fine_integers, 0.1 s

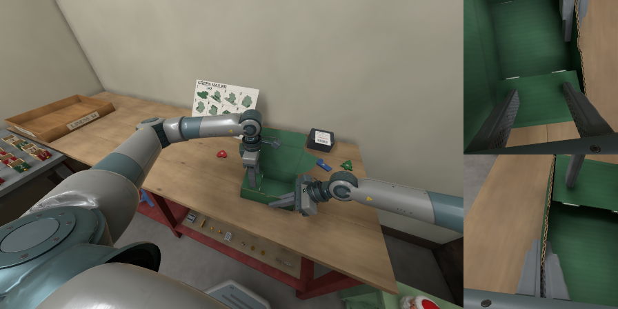R 489 31 20, -9 65 -76, 99 16 1, 3. L 538 131 78, 3 -15 -99, -99 -16 0, 66. Base. Head 26 43. Camera 127 37 594, 65 32 -68, 44 -90 0
48907,3064,1975,-16444,-19330,-6206,257,53806,13148,7750,23122,-19705,1817,6626,0,0,0,4605,7507

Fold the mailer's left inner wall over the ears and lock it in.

48773,3068,787,-16358,-19256,-6168,0,54062,11948,5108,23451,-19987,1059,6625,-2,-8,-2,4605,7507
